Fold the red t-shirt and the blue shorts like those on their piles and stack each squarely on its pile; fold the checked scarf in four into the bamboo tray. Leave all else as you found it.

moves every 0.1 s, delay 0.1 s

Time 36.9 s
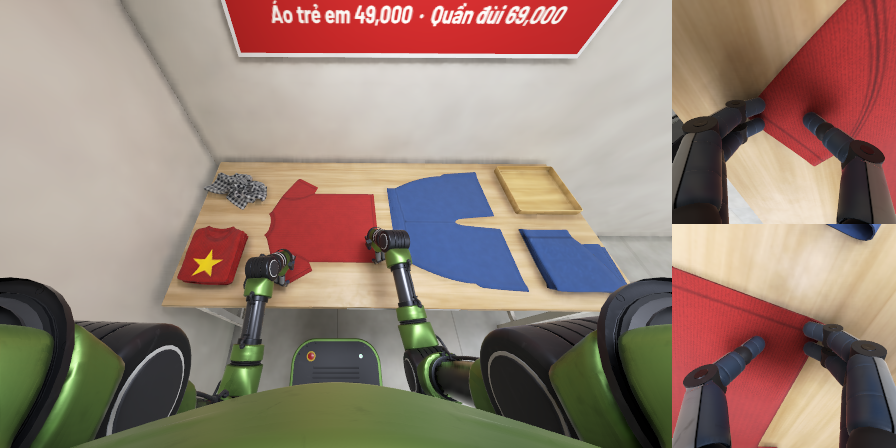C558 R537711344500600500543500410040t500471645i512528646m488528646e554657243 L452711321500600500535500594039t500529645i512473647m488472647e444654218 E500557

Li500499500
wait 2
Rt500504499i500497499m500497499 Lt500496499i500503499m500503499
R500503500t500513497i500490498m500490498 L500502500t500487496i500511497m500511497
R499503501t500523492i500482495m500482495 L501502500t500476491i500519494m500519494
R499502502t500530486i500476492m500476492 L501502501t500471487i500524492m500523492
Rt500525488i500478493m500478493 L501501501t500476489i500521493m500520493
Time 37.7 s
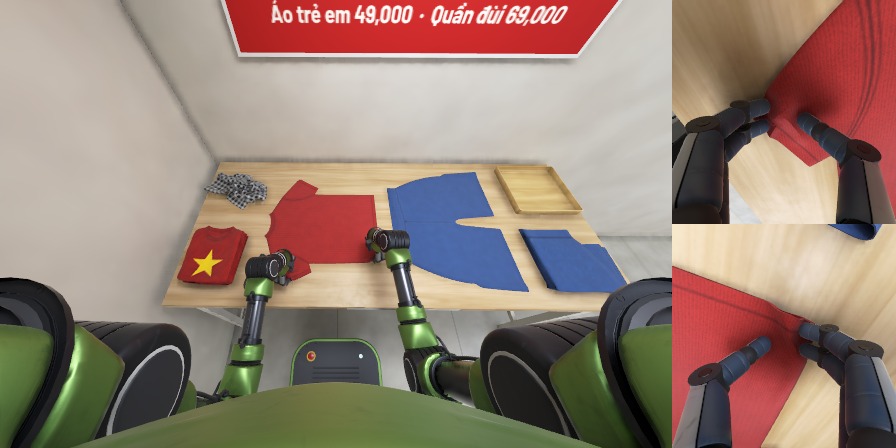C558 R536712344500600500543500410021t500482643i512520644m488520645e554657242 L452711321500600500535500594020t500518642i512481644m488481644e444654218 E500557

R499500501t500513495i500487496m500487496 L501501501t500488496i500513497m500512497
R499501501t500504501i500494500m500494500 L501501501t500497501i500506500m500506500
R499502501t500501502i500497500m500497500 L501502501t500500503i500503501m500503501
R499503501i500497500m500497500 L501503502t500501503m500503501
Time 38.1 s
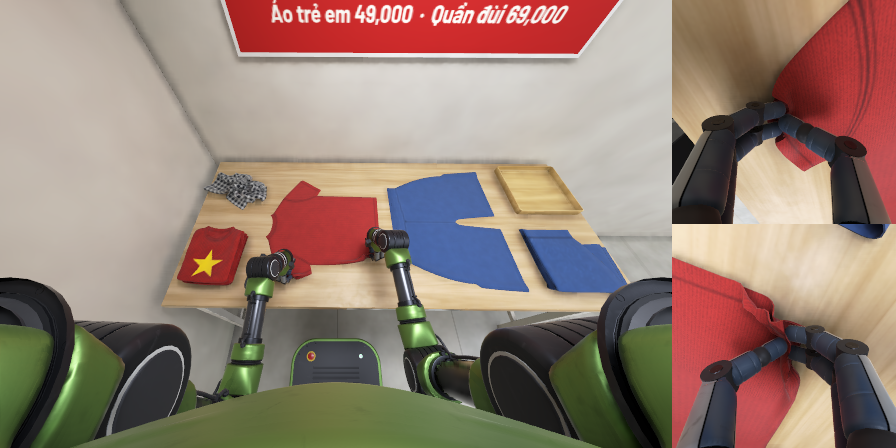C558 R536712344500600500543500410000t500495638i512509642m488509643e554657243 L452712321500600500535500594000t500504637i512493642m488492642e444654218 E500557

R499504501t500500502i500498501m500498501 L501504502t500503503i500500501m500501501
R499503502t500504499i500495499m500495499 L501504502t500501502i500501501m500502501
R499503502 L501504502t500501502i500499501m500501501
R499504502t500513494i500488496m500488496 L501503502t500495498i500504499m500505499
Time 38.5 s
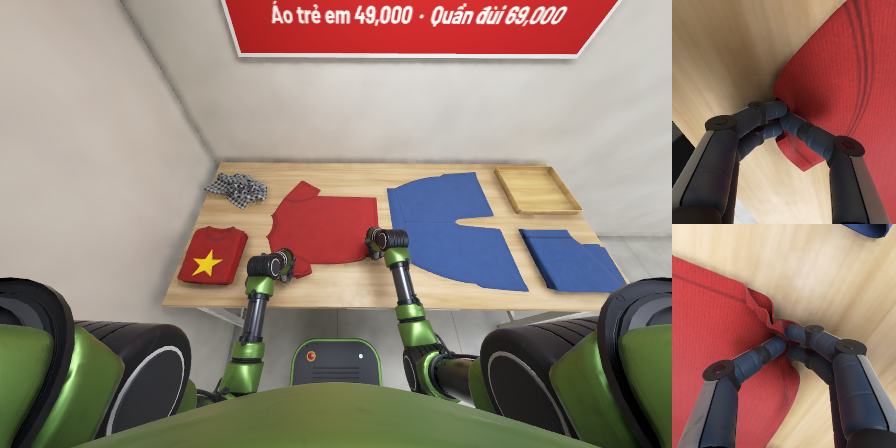C558 R536712345500600501543500410000t500494641i512509644m488509644e554657244 L453712322500600500535500594000t500506640i512494643m488493643e444655220 E500557

R499503502t500514493i500487495m500488495 L501503502t500490496i500507497m500509497
R499503502t500518490i500483493m500484493 L501503502t500483491i500514494m500515494
R499503502t500520488i500482492m500483492 L501503502t500481489i500515493m500517493
R499503502 L501503502t500481488m500518492
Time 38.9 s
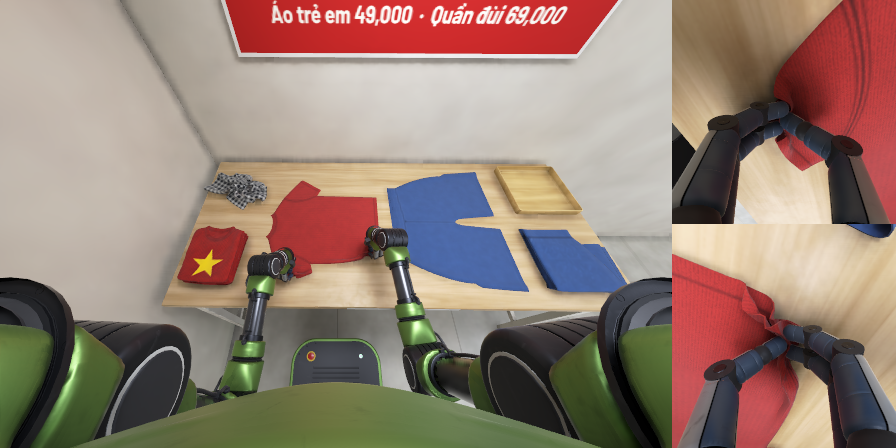C558 R536712346500600500543500410000t500494641i512508643m488507643e554657245 L453712323500600500535500594000t500504641i512497642m488493643e444655220 E500557

R498503502m500483492 L501503503i500514493m500519492
Lt500481488
R499502501
L500502500
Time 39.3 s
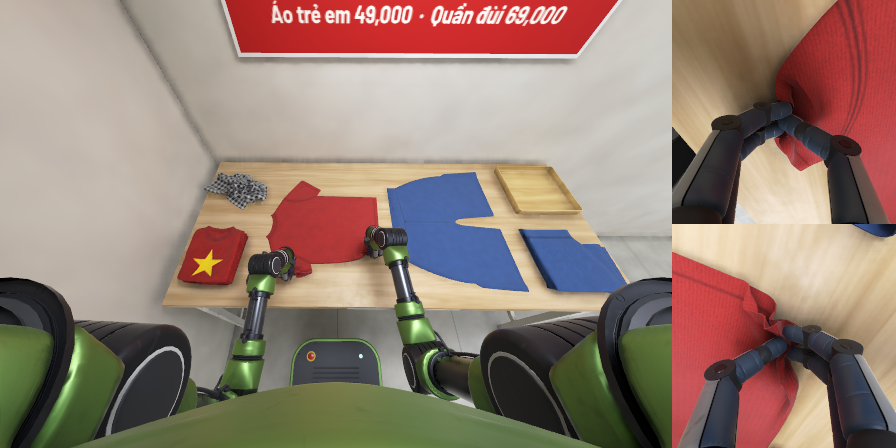C558 R535712347500600500543500410000t500495641i512507644m488507643e554657245 L453712324500600500535500593000t500503640i512499642m488494643e444655221 E500557

hold
R500503500 L500503500
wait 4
R500498499 L500497500
R500493499 L500490501
R501488498t500520488 L500485501
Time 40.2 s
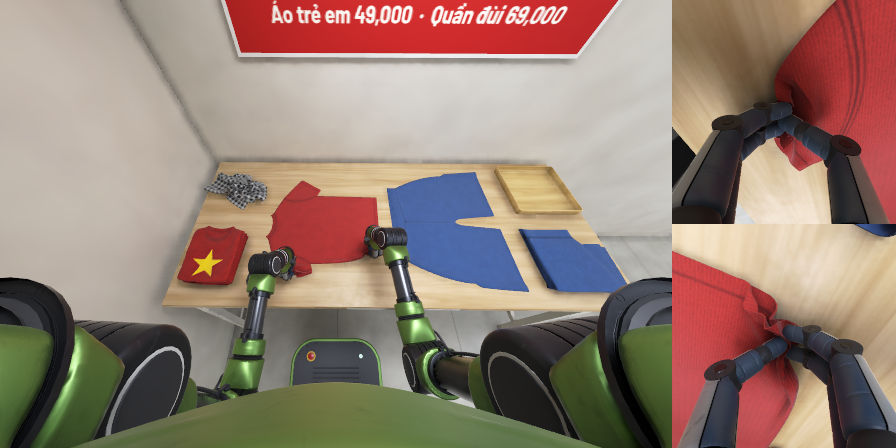C558 R535712347500600500543500410000t500495641i512507644m488506643e554657245 L453711324500600500535500593000t500503640i512499642m488494643e444655221 E500557

R501485498 L500481501m500518491
R502483497 L500480501
R501483496i500482491 L500479500i500514493
R501484497 L500480501
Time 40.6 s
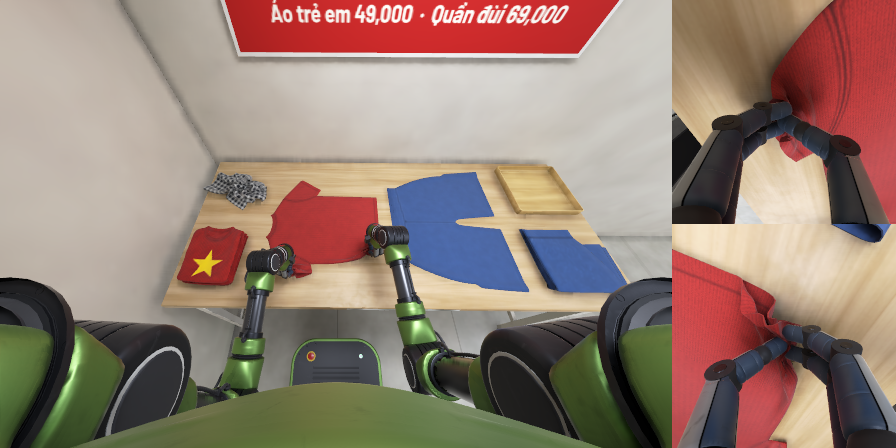C558 R535708346500600500543500410000t500495641i512507644m488506644e554657244 L453706324500600500535500594000t500502640i512499642m488495644e444655221 E500557

R501485497 L500481501
R501489498 L500486501t500481489i500514492m500518491
hold
hold
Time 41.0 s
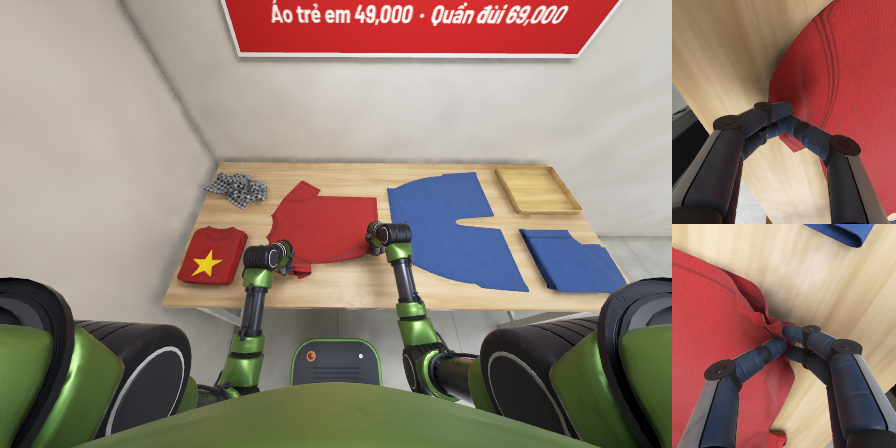C558 R536703345500600501543500410000t500495641i512507644m488506644e554657244 L453701324500600500535500594000t500502640i512499643m488495644e444655222 E500557

Lt500481488m500519490
Li500515492
hold
hold
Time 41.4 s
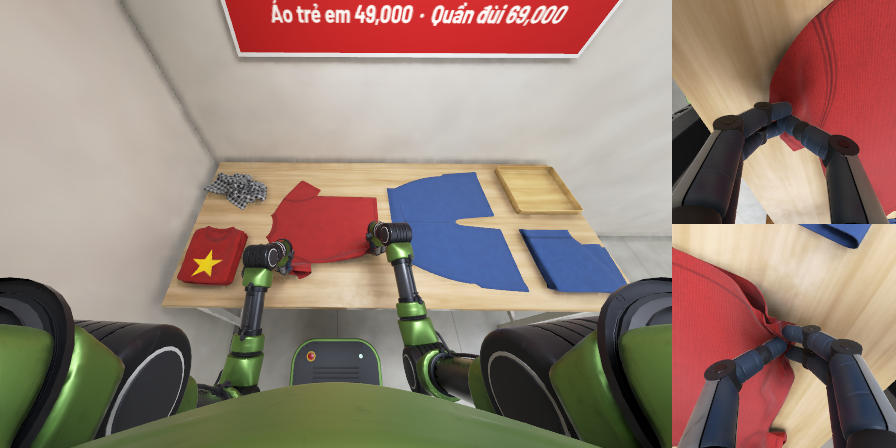C558 R536703345500600500543500410000t500495641i512507644m488506644e554657244 L453700325500600500535500594000t500502640i512499643m488495644e444655222 E500557

hold
hold
L501500500
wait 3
L500499499
hold
R501498499 L500496501
R502497499 L500492503
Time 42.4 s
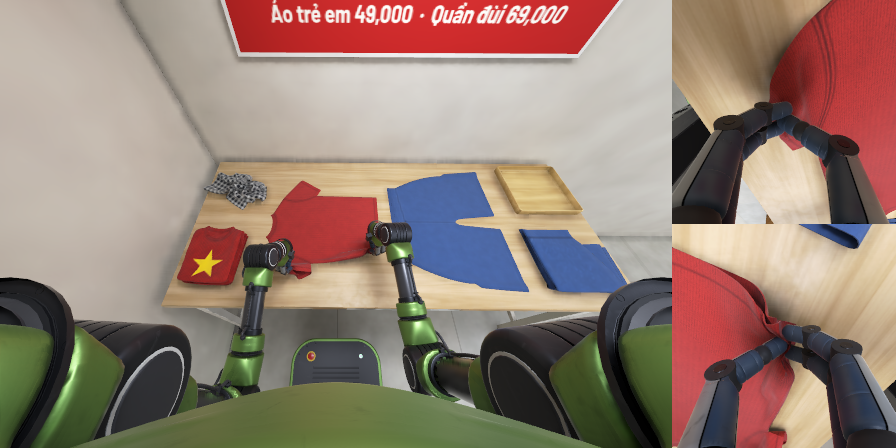C558 R536703345500600500543500410000t500495641i512507644m488506644e554657244 L453700325500600500535500594000t500502640i512500643m488495644e444655223 E500557

R504496499 L500485507
R505495500 L500481511500501500500
R506494500500499501500 L500477515
R506493501 L500476518
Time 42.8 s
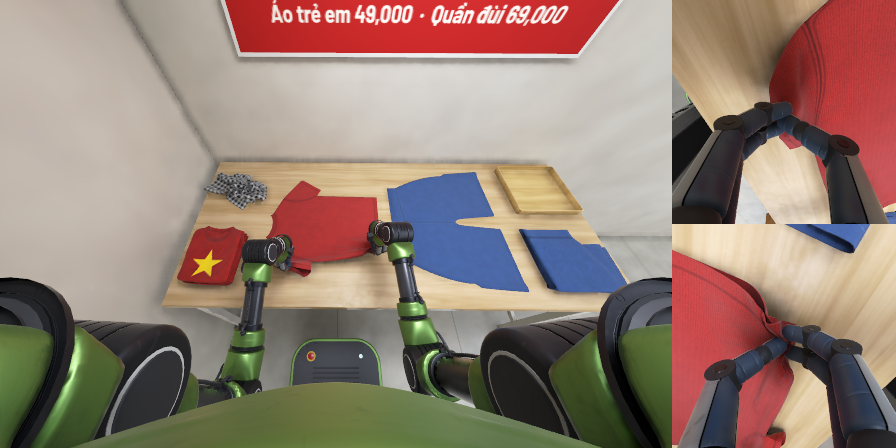C558 R537702345500600500543500410000t500495641i512507644m488506644e554657244 L453695327500600500536500593000t500502640i512500643m488495644e444656225 E500557

R507494502499499500500 L500476521
R506495502498500500500 L500478524
R506496504496500500500 L500480526499500500500
R505497505494500500500 L500482529498500500500
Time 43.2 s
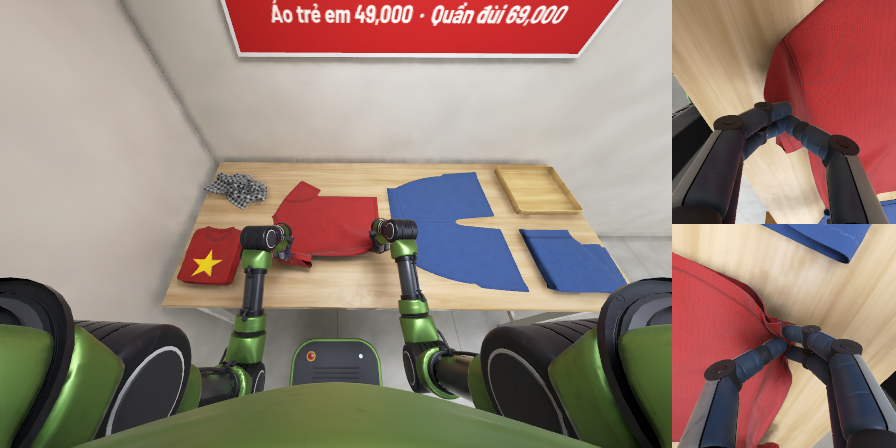C558 R539700346500600499544499410000t500495641i512507644m488506644e554656245 L453688334500600500536500593000t500502640i512500643m488495644e444657234 E500557

R505497507493500500500 L500484531497500500500
R505497509493500500500 L500486533
R504498509493500500500 L500489533497500500500
R503498510493500500500 L500492533
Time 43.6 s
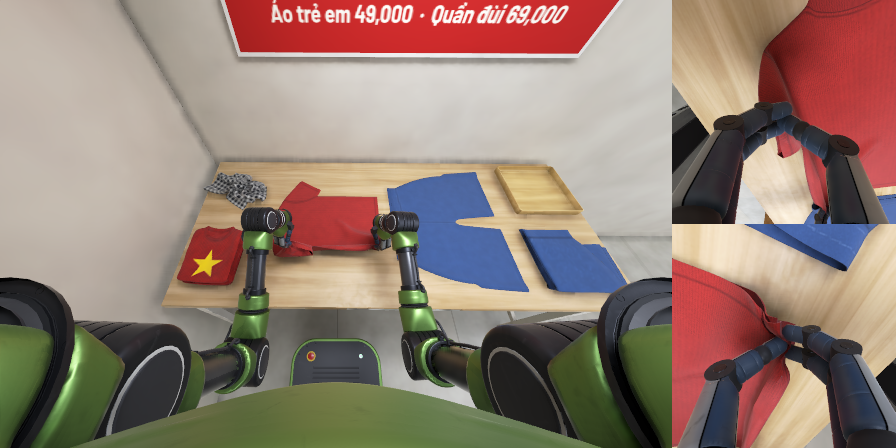C558 R540699348499600492544493411000t500495641i512507644m488506644e554656251 L453684344500600497536503593000t500502640i512500643m488495644e445656246 E500557

R503499510492500500500 L500496533497500500500
R502500511491500500500 L500499533496500500500
R502501512491500500500 L500503534495500500500
R502503513491500500500m500483491 L500507534495500500500
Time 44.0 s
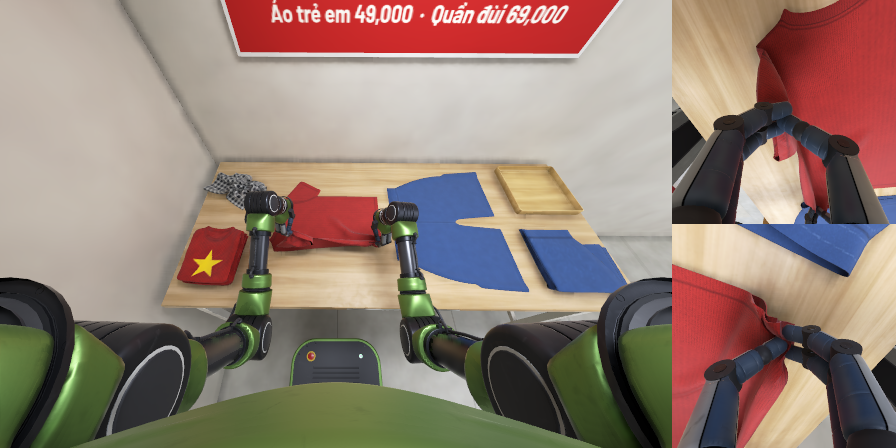C558 R541699351500598483544485412000t500495641i512507644m488506644e554655259 L453683355500600493536507593000t500502640i512500643m488495644e445654259 E500557

R502504513491500500500 L500510533495500500500
R501504513491500500500 L499512532495500500500m500519490
R501505513491500500500 L499513531495500500500
R500505512491500499500 L500514530495500500500
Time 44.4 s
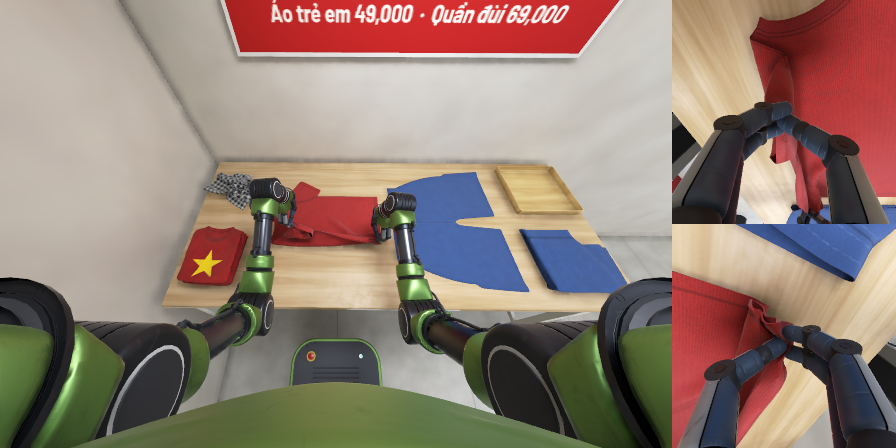C558 R542701355500596473544476414000t500495641i512507644m488506643e553652268 L453686365500599486536513592000t500502640i512500643m488495644e445650271 E500557

R500505511491500499500 L500516529496500500500
R500505510492500500500 L500517528496500500500
R500506509492500500500 L500519526496500500500
R500506509493500500500 L500520525495500500500
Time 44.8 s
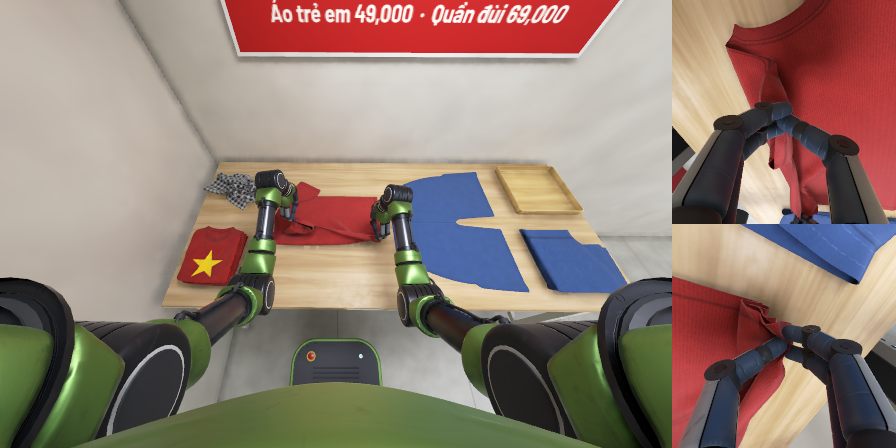C558 R542703359500593463544467417000t500495641i512507644m488506643e553648277 L453692375500598481536518591000t500502640i512500643m488495644e445645282 E500557

R500507509493500500500 L500522524495500500500
R500507508493500500500 L499524523495500500500
R500507507493500500500 L499524520496500500500
R500506506494500500500 L500522517496500500500
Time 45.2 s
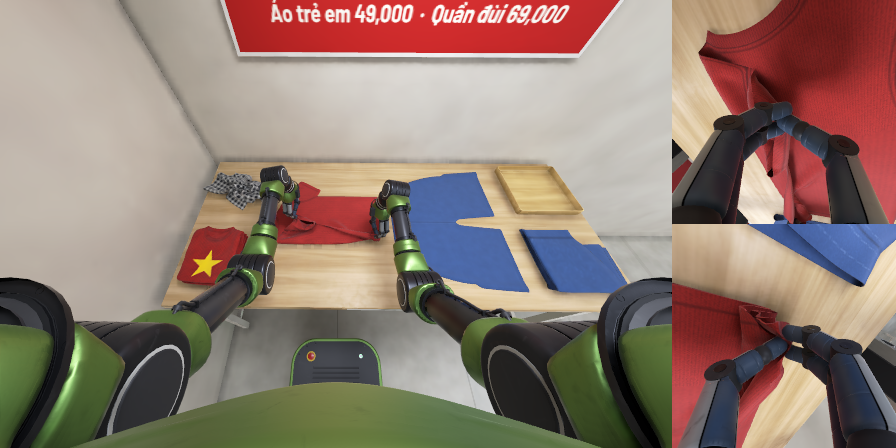C558 R542705361500590455544460420000t500495641i512507644m488506643e553645285 L452699383500597474536524590000t500502640i512500643m488495644e445639293 E500557

R500504505495500500500 L500518513
R500503503 L500513510498500500500
R500501501498500500500 L500508505
hold
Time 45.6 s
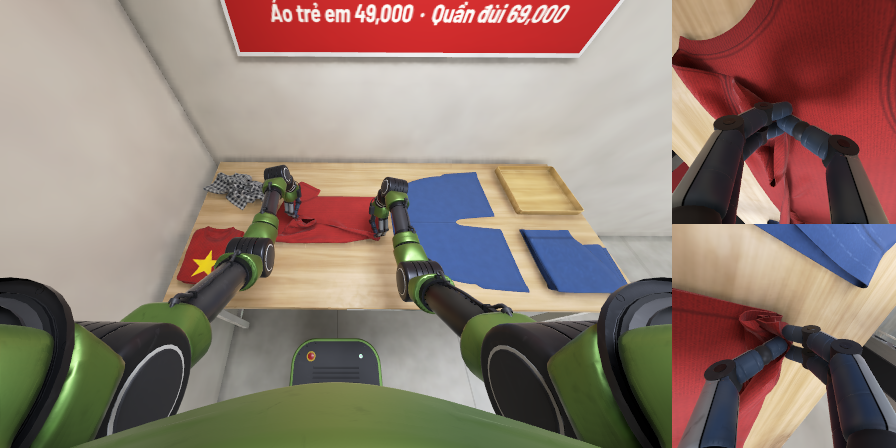C558 R542707363500587451544455422000t500495641i512507644m488506643e553641290 L452705387500596471536527589000t500502640i512500643m488495644e445631301 E500557

hold
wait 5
L500498498
hold
hold
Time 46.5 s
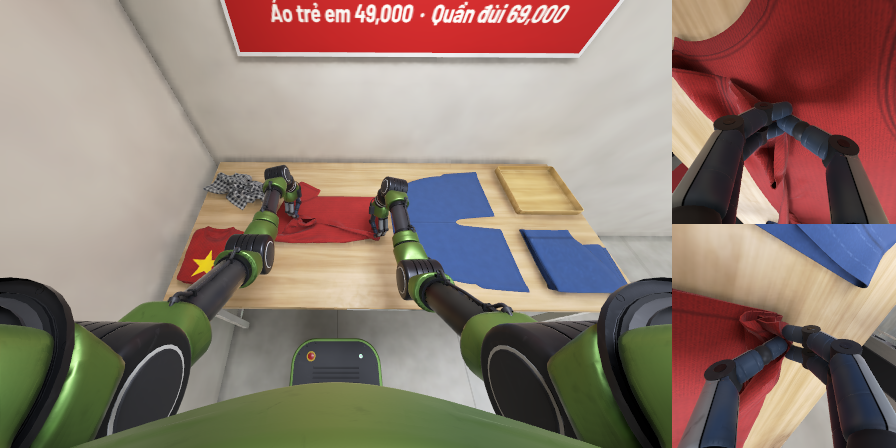C558 R541707363500587450544455422000t500495641i512507644m488506643e553640291 L452706388500596471536527589000t500502640i512500643m488495644e445630303 E500557

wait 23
R500500498 L500499498
R500500497 L500499497 B502500500
R500500495 L500499495 B503500500
R500499494 L500499494 B505500500
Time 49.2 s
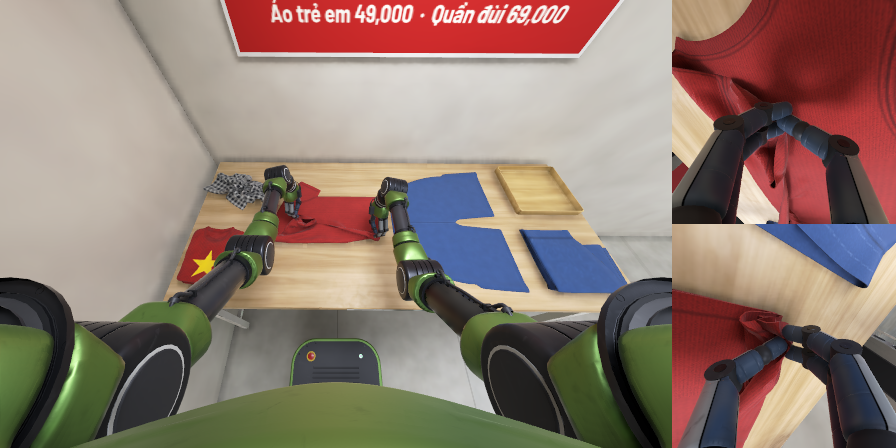C558 R541707363500587450544455422000t500495641i512507644m488506643e553641291 L452705388500596471536527589000t500502640i512500643m488495644e445630303 E500557

R500499492 L500500492 B506500500
R500499491 L500499490 B507500500
R500500489 L500499488 B508500500
R500499486 L500499485 B510500500
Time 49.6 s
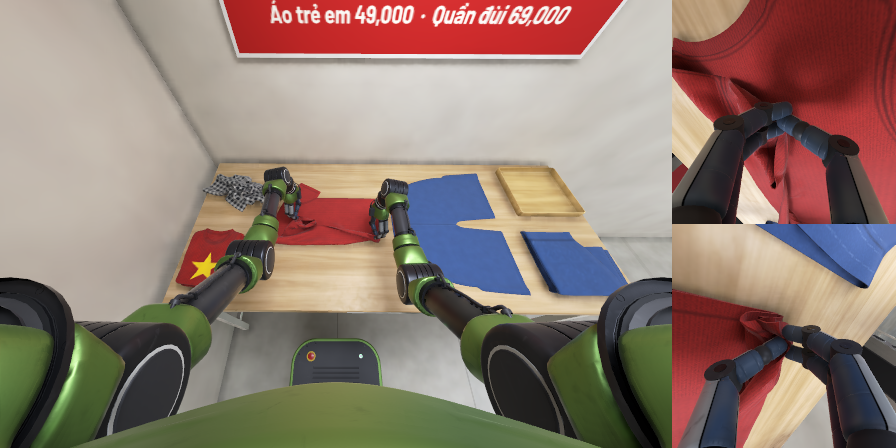C558 R541707361500587450544455422000t500495641i512507644m488506643e553642288 L452706385500596471536527589000t500502640i512500643m488495644e445633300 E500557

R500499485 L500499485 B511500500
R500500483 L500500484 B512500500
R500500482 L500499483 B513500500
R500500481 L500499481 B514500499
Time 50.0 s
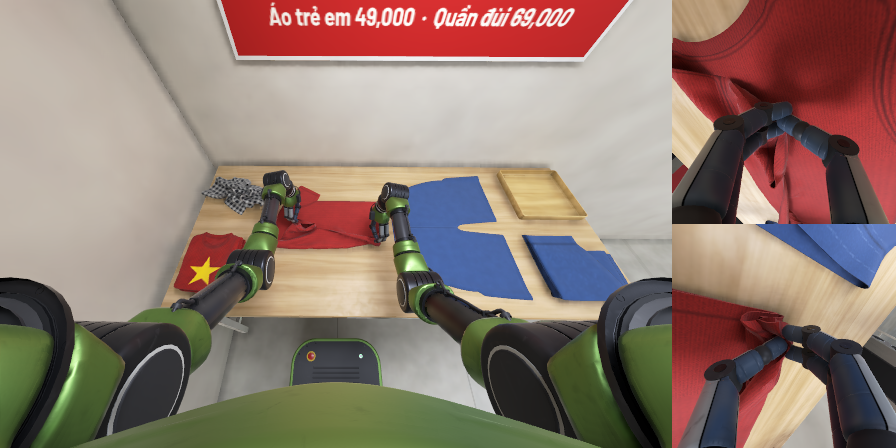C558 R542707356500587450544455422000t500495641i512507644m488506643e553645284 L452706381500596471536527589000t500502640i512500643m488495644e445637295 E500557

R500499480 L500499479 B515500499
R501499479 L500500478 B515500500
R501499478 L500500478 B516500500
R500500477 L500499477 B516500500
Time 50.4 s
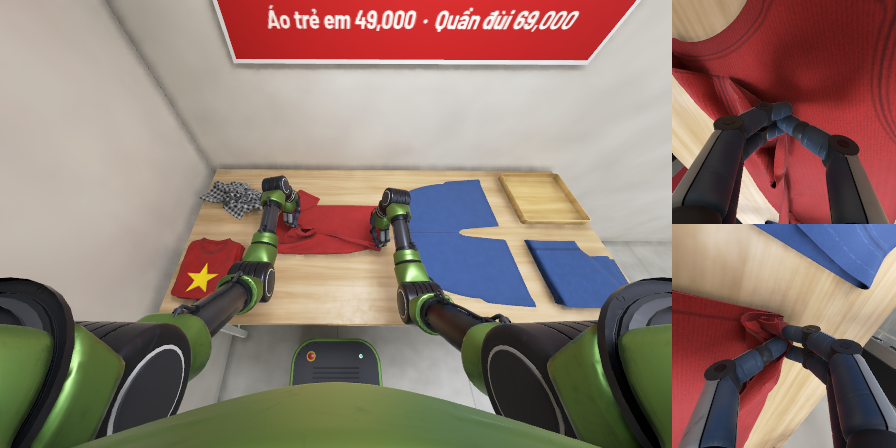C558 R542707350500587450544455422000t500495641i512507644m488506643e553648278 L452706374500596471536527589000t500502640i512500643m488495644e445641288 E500557

R500500477 L500499477 B517500500
R500500477 L500500476 B517500500
R500499477 L500499477 B517500500
R500499477 L500499477 B516500500
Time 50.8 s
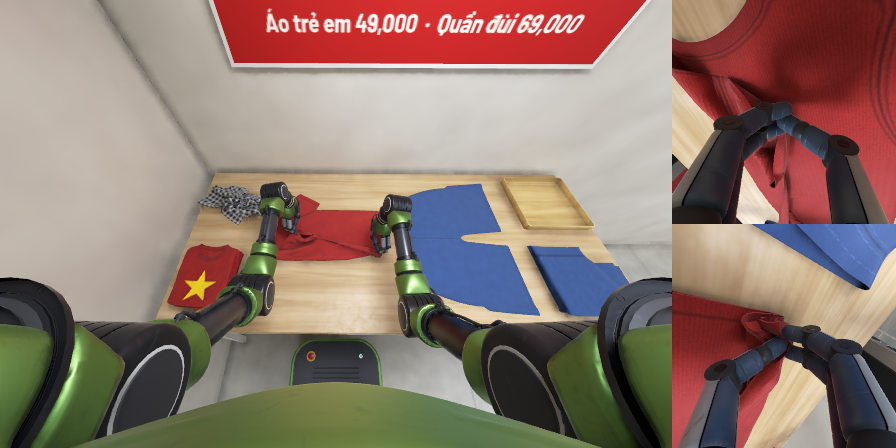C558 R542707343500587450544455422000t500495641i512507644m488506643e553651271 L453706367500596471536527589000t500502640i512500643m488495644e445646281 E500557

R500499476 L500499477 B516500499
R500500476 L500499477 B516500499
R500500478 L500499478m500519490 B516500500
R500500479 L500500478 B515500500
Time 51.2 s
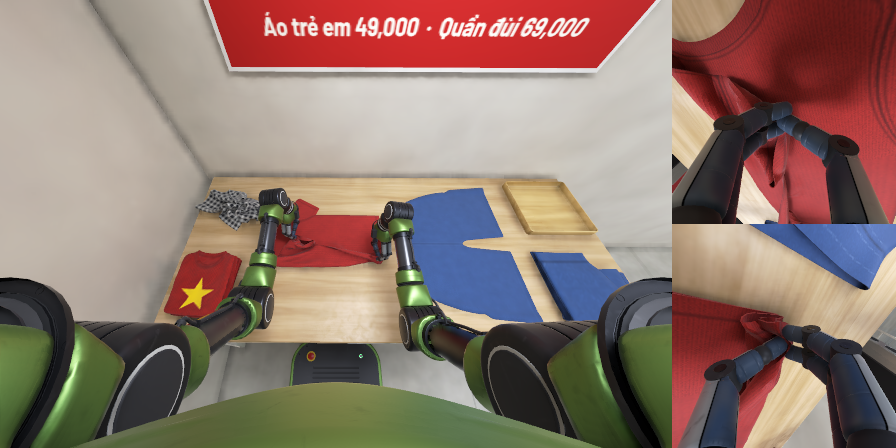C558 R542707336500587450544455422000t500495641i512507644m488506643e554653264 L453705361500596471536527589000t500502640i512500643m488495644e445649274 E500557

R500499480 L500500479t500481488 B514500500
R500499480 L500499480 B513500500
R500499481 L500499481 B513500500
R500500482 L500499483 B512500500
